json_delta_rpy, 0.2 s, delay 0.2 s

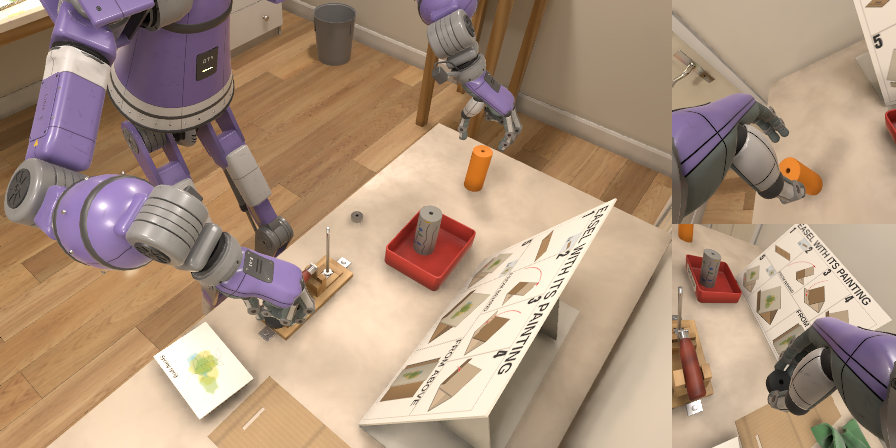R 559 -278 183, 0 0 -100, 72 70 0, 26, tips 16 25 124, 23 66 125, 6 66 125, -10 43 56. L 529 305 148, 0 0 -100, -92 -40 0, 63, tips 15 -8 124, 23 -86 125, 7 -86 125, -10 -41 66. Base. Camera 887 -520 803, -46 50 -74, 72 69 2

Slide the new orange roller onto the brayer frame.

{"right": {"grip": 0.11}, "left": {"position": {"x": -0.4, "y": 3.3, "z": 0.0}}}
